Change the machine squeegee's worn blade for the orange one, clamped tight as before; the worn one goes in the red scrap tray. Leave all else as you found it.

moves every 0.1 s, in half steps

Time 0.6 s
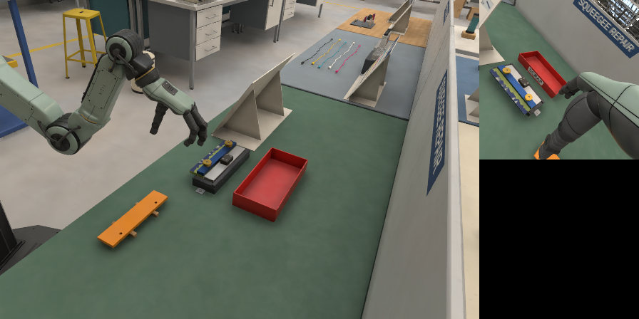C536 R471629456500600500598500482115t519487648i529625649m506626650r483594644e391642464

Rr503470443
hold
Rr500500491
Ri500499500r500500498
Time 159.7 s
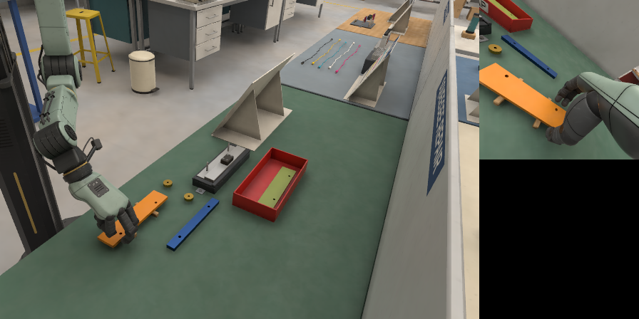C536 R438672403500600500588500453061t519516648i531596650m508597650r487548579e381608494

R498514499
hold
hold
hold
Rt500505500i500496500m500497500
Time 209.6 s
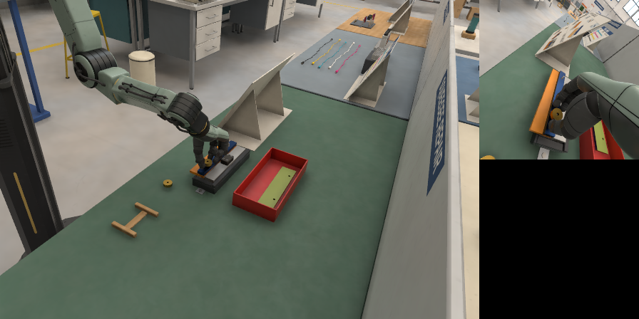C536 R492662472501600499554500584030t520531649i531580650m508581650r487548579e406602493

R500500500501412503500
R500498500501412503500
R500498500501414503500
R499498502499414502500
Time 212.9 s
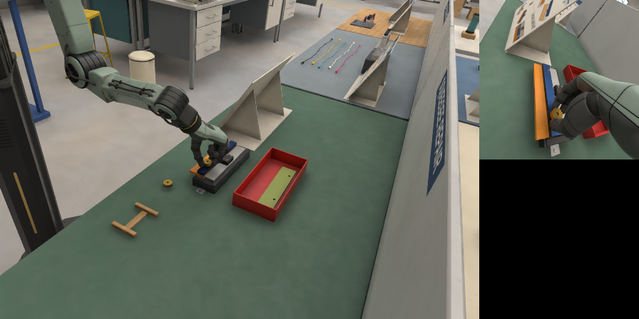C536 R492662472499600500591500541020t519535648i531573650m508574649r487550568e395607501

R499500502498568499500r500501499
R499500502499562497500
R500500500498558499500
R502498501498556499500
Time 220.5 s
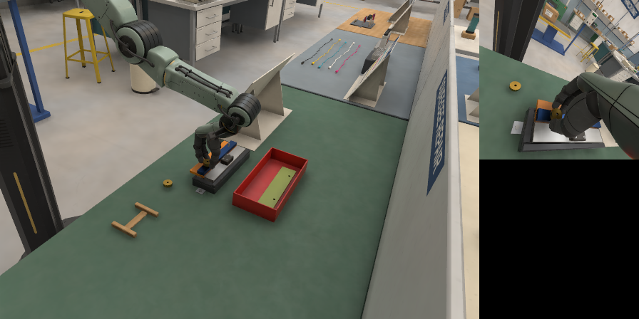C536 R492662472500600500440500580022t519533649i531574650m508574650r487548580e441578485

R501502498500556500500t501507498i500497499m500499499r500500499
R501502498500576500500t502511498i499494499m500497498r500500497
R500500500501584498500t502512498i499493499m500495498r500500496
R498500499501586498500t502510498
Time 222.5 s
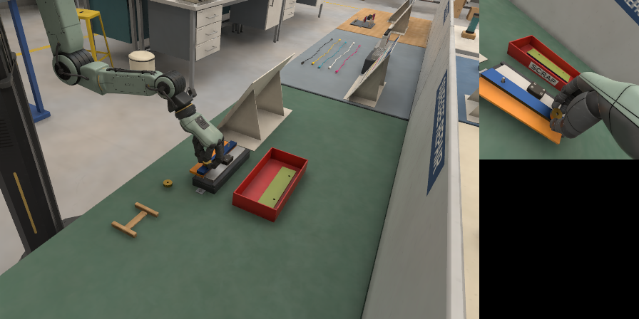C536 R492662471500600501586500449019t518535648i531573650m508574649r487552567e383610512

R501500503497554501500
R502500501499554502500t504511498i498494498
R504500502500556500500
R504498502499560502500
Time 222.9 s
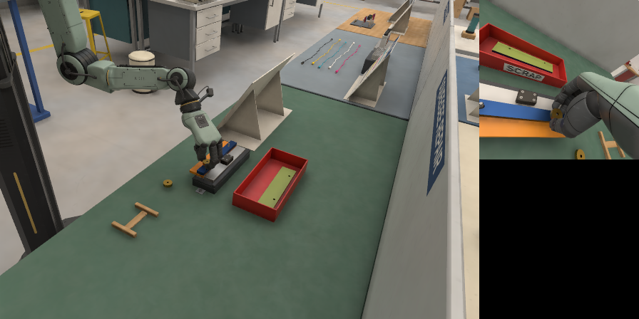C536 R492662472501600501556500417019t519535649i531573650m508573649r487552567e386609512

R502500501499564502500
R504500502499568502500
R504500502499572502500
R504500502499576502500
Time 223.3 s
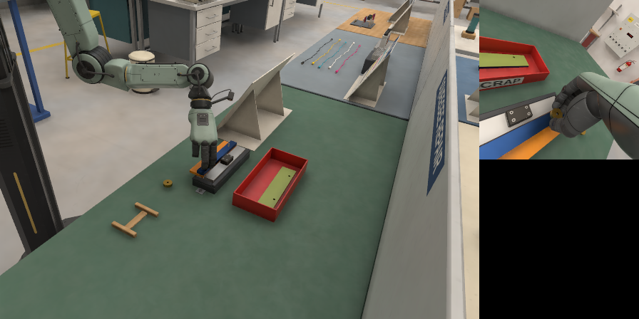C536 R492662472501600501513501401019t519535649i531574650m508573649r487552567e397607512

R504500502499582502500
R504500502499584502500
R504498500501584503500
R504498500501572503500
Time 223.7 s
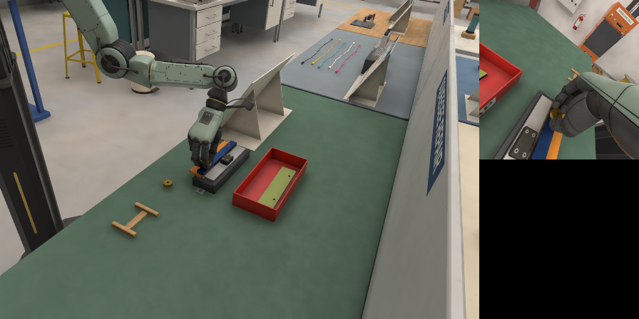C536 R492662472502600500445501416019t519535649i531574650m508574649r487552567e417600511

R503498499501550503500
R502498501501528503500
R502498501501512503500
hold
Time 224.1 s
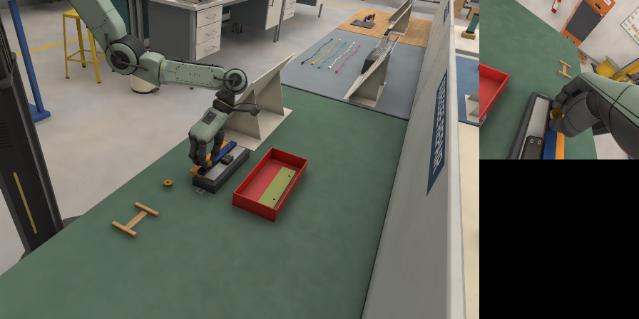C536 R492662472500600500431500428019t520535649i531574650m508574649r487552567e425596509

hold
Rt502507498i499494498m500497499
hold
Rt501504499i500497499m500499499
R502500501500496500500t500501500i500500501m500500499
R502500501500486500500t500499500i500501500m500501500
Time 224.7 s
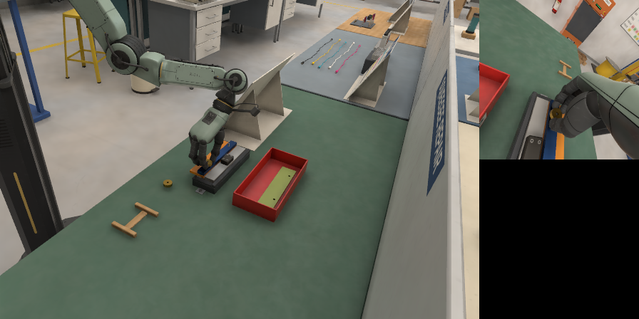C536 R492662472500600500431500427020t520535649i531574650m508574649r487552567e425596509

R500498500500474500500
R500500500500454500500t500499500i500501499m500501500
R500500500500430500500t500498500i500502500m500501500
R499502502499418497500t500496500i500504500m500504500
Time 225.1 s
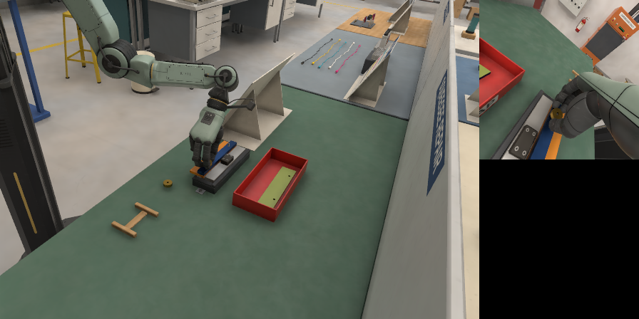C536 R492662472499600501462500408024t520533649i531576650m508577650r487552567e415601511

R497500501499416497500m500504500
R497500501498418499500t500498500
R498502499499424497500i500502500r500498504
R500502500501428498500t500501500r500497507
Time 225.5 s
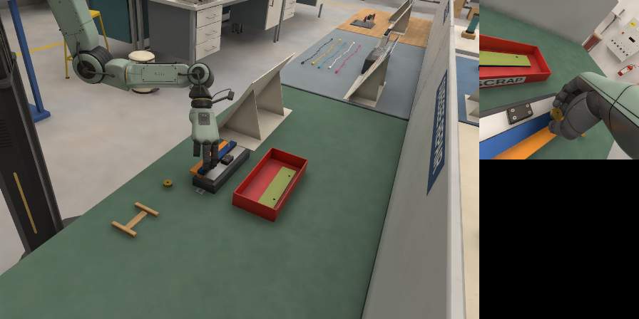C536 R492662472499600500517500401031t520530649i531580650m508580650r487552567e396608512

R500500500501432498500r500497509
R498500499501436498500r500498508
R498502499501440498500t500501500
R500502500501444498500r500500503
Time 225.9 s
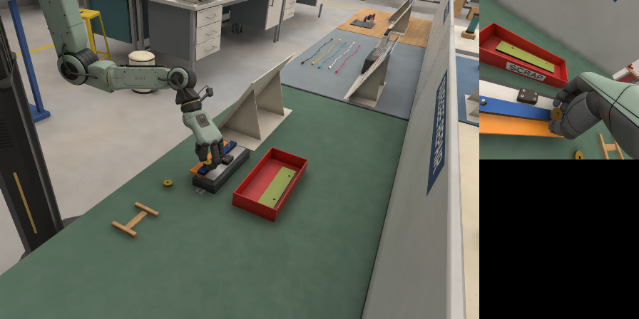C536 R492662472499600500568501427031t520531649i531581650m508581650r487548578e385609512

R500500500501446498500
R500502500501446498500r500500501
R500500500501448498500r500500501
R498500499501448498500
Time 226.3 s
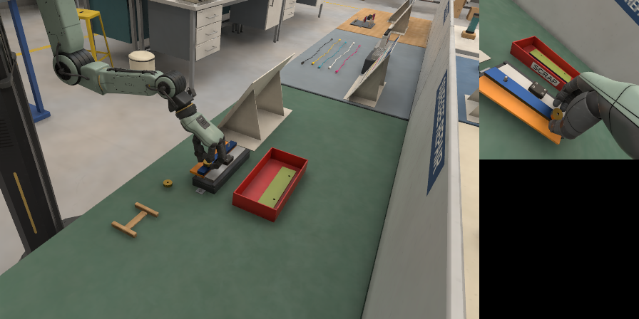C536 R492662472500600500590500456030t520532649i531581650m508581650r487548579e383610512

R500500500501448498500
R500500500502446501500
R501500498502444501500
R501502498500442500500
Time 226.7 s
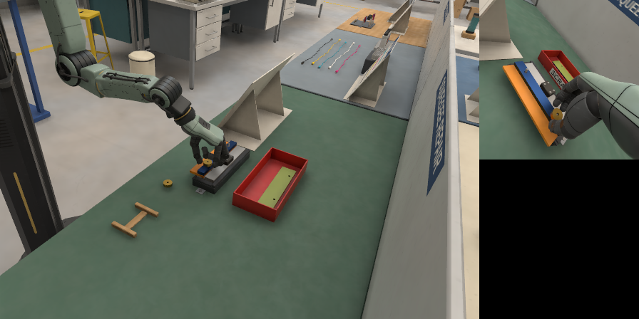C536 R492662472500600500600500502030t520532649i531581650m508581650r487548580e387609508

R500502500500438500500
R498500499502434501500
R498500499501428503500
R500500500501424503500
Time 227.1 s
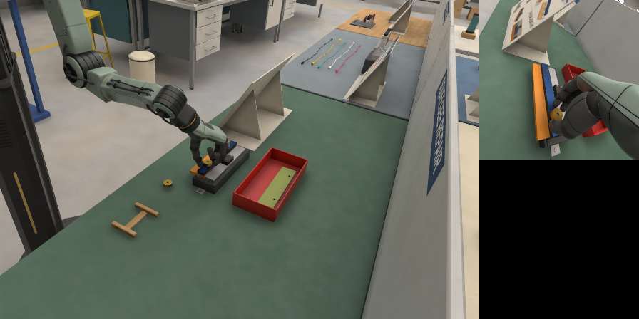C536 R492662472501600499586500551030t520532649i531581650m508581650r487548580e397606500

R500500500501420503500
R500500500501414503500
R500500500501412503500
R500498500501412503500
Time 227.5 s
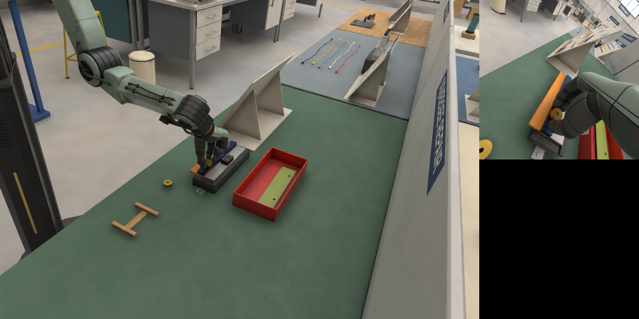C536 R492662472501600499545500589030t520532649i531581650m508581650r487548580e413598489

R500498500501412503500
R500498500501414503500
R499498502498414504500
R499498502498414504500
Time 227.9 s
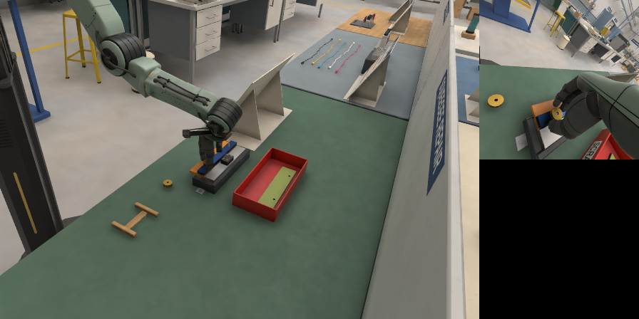C536 R492662471501600500479500598030t520532649i531581650m508581650r487548580e432585483

R499498502498420504500
R499498502499440502500
R497498501499462502500
R497498501498482504500
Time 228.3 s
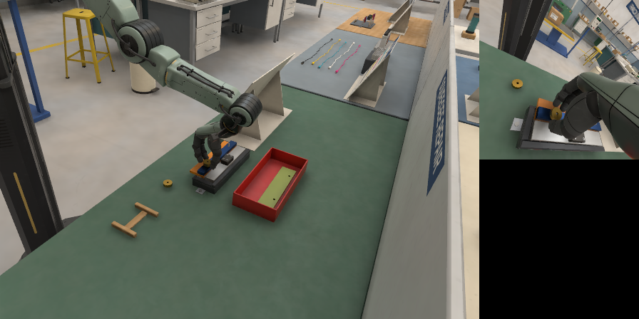C536 R492662472501600501431500572030t520532649i531581650m508581650r487548580e442577485

hold
hold
hold
Rt500503500i500497500m500498500
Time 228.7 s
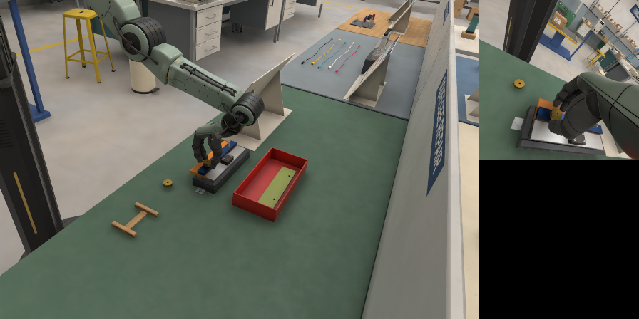C536 R492662472500600500429500571030t520532649i531581650m508581650r487548580e444575485

R498500499498502499500t500505500i500494500m500496500
Rt500505500m500496500
R500500500500502500500t499500500i500494500m500495500
R500500500500506500500i500494500m500495501
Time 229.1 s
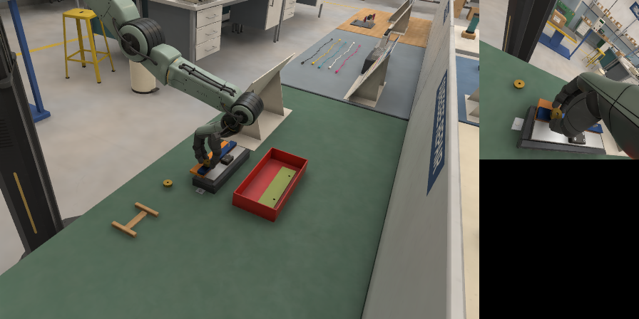C536 R492662472500600500431500572023t519534649i531575650m508576650r487548580e443576485

R500500500500510500500t500500499i500499499m500495500
R500500500500520500500t501505499i499498499m500500499
R501500498500534500500t501510498i499497499m500499498r500500498
R501500498501556498500t502512498i499495499m500498498r500500496
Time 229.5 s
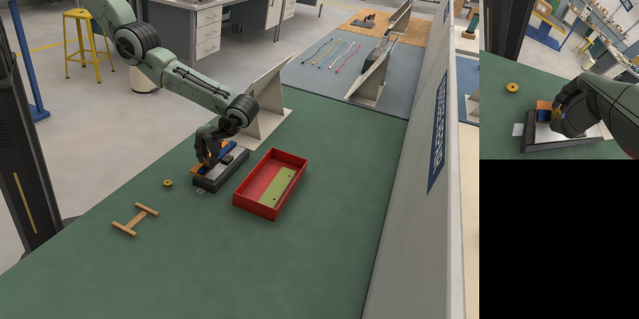C536 R492662472500600499448500585021t519535649i531575650m508575650r487548579e440579484

R500500500501576498500t502509499
R497500501501584498500t502508498i499494498r500500496
R497500501501586498500t502509498i498493498m500496499r500500497
R499502502501586498500t502510497r500500497
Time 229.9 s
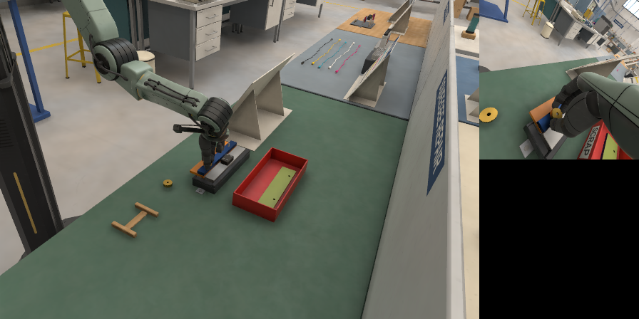C536 R492662471500600499510501600020t518535649i531574650m508575650r487548574e424591485

R499502502501586498500r500501497
R500500500501588498500t503511497r500501497
R500500500500588500500
R499500502500586500500r500501497
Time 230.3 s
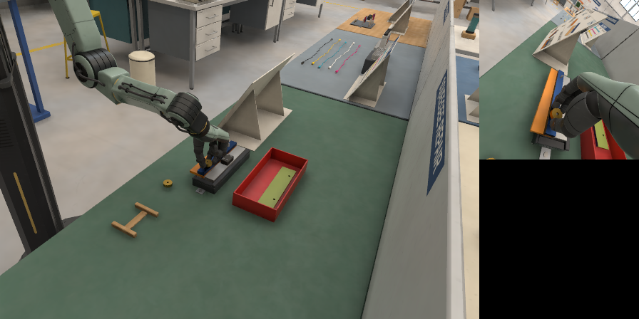C536 R492662471499600500564501577020t518535649i531574650m508575650r487549571e406602493

R499500502499580497500
R499500502499576497500
R499500502498570499500r500501498
R499500502498566499500
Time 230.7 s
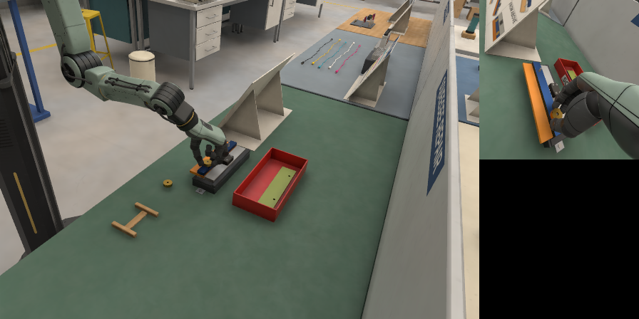C536 R492662472499600501598501522020t518535649i531574650m508575650r487551568e392608504

R500500500498562499500
R500500500498558499500
R501500503498556499500
R501500503498554499500
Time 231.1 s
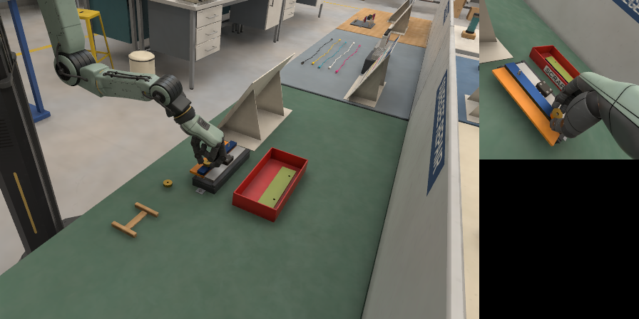C536 R492662472500600501597500477020t518535648i531574650m508575650r487551567e384609510

R500500500497552501500
R500500500497552501500i499494498m499495498r500501500
R500500500497552501500
R500500500498554499500
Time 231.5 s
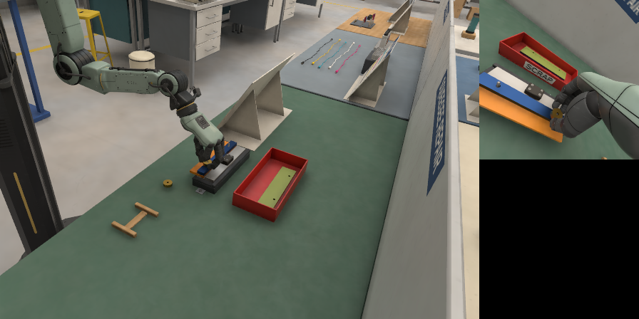C536 R492662472500600500580500440019t519536648i531574650m508575650r487552567e383610512

R500500500500554500500
R500500500500556500500
R500500500499560502500
R500500500499564502500
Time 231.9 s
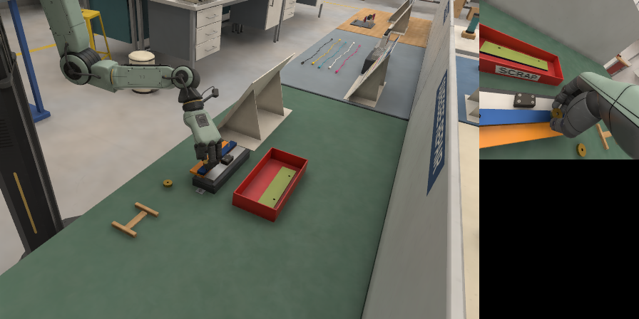C536 R492662472500600500546500411019t519536648i531574650m507574649r487552567e388609513

R500500500500568500500
R500500500500572500500
R500500500501576503500
R500500500501580503500
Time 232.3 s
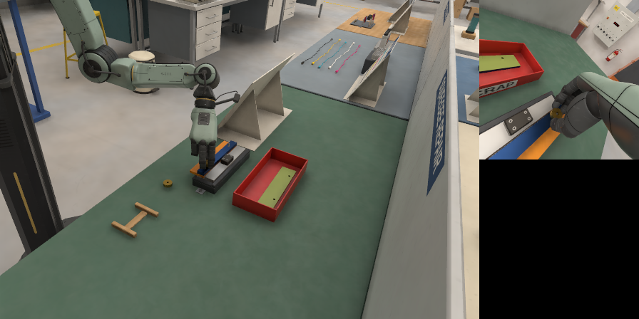C536 R492662472501600500498500400019t518536648i531574650m508574649r487552567e402606512

R502500501501584503500t504510498
R500500500501584503500
R500498500502572501500
R500498500502552501500
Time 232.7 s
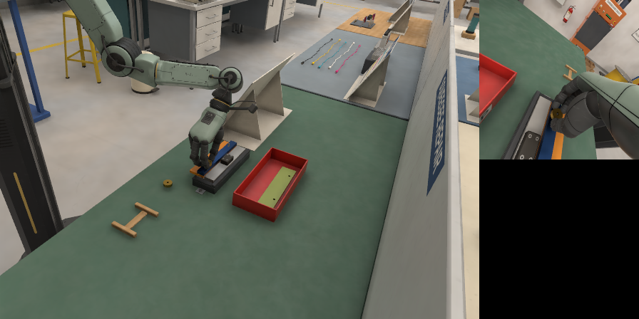C536 R492662472501600499437500422019t518536648i531573650m507575650r487552567e421598510

R498498499501530503500t507510498
hold
hold
Rt502510498
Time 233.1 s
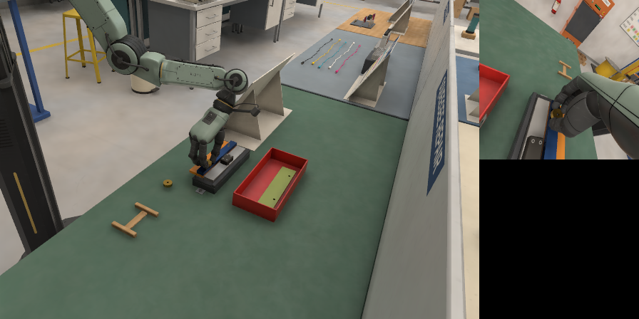C536 R492662471500600500431500428019t520536649i531573650m507575650r487552567e425596509

Rt501509498
Rt501504499i500498499m500498499
R499498502t501500500i500501500m500501500
R499496502t501499500
Rm500501500
R500494500501494498500t500499500i500501500m500501500
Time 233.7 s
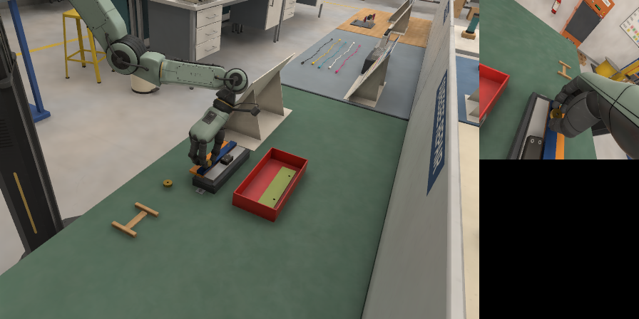C536 R492662472500600500431500428022t521534649i531575650m507576650r487552567e425596509

R500488500501482498500t500498500i500501500m500502500
R500480500500466500500t500495500i500506500m500505500r500499501
R499470502500452500500t499493500i500510500m500508500r500498506
R490468497500442500500t499495500r500497508
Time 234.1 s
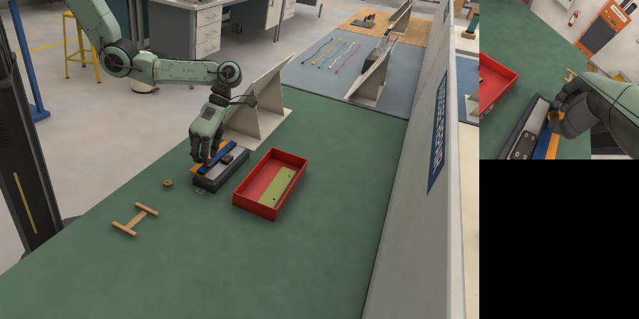C536 R492657472500600501451501413032t520530649i531580650m508581650r487551569e418600510

R479474492498434499500r500497508
R471482486498428499500m501501500r500499506
R464488482500426500500r500500504
R460492482500428500500r500500503
